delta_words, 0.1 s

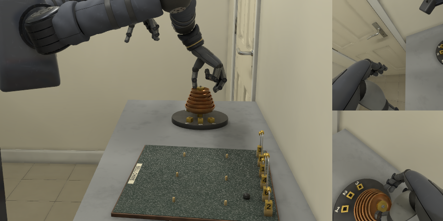R 132 370 1518, -13 99 0, 99 13 -4, 51, tips 18 11 125, 23 77 125, 6 77 125, -10 40 66, -21 39 59. L -86 244 1726, 0 100 0, -88 0 -47, 96, tips 15 12 123, 21 -106 124, 4 -106 125, -13 -107 122, -28 -104 102. Base. Camera 491, 0 29 96, 100 0 0

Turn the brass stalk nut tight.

R right 1 down 1 tipaway 0 close 15t503506500i500500500m500500500r500500500l500500499 L right 1
